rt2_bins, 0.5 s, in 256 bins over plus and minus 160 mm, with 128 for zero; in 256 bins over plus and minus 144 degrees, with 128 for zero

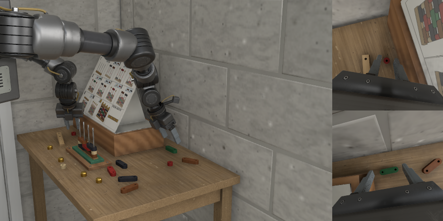R 721 -292 58, 43 -17 -88, -38 -93 0, 79. L 659 179 42, 38 27 -88, 57 -82 0, 34. Camera -582 -1118 589, 81 53 -26, 54 -84 -1

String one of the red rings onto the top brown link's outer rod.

0 128 128 128 128 128 128 73 128 128 112 128 128 128 235
